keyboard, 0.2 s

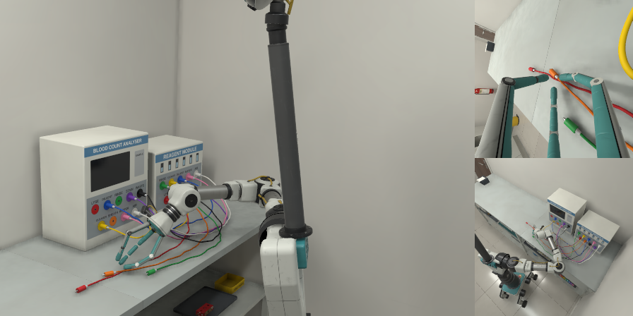R -326 720 1513, -64 62 -46, 50 79 36, 26, tips 0 -19 199, 18 10 199, -17 10 200. Base. Camera 1660, 1 23 97, 100 -6 0

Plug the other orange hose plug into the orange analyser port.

> a21 f1 s14 e1 x9 thumb 0 -3 -1 index 2 1 -1 middle -2 1 -1
